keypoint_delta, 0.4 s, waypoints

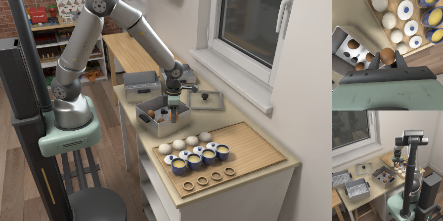R 27 693 1002, 0 100 0, -1 0 -100, 42. Base. Camera 837, 0 55 84, 100 1 0

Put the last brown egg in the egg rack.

R473499646502500497502500507
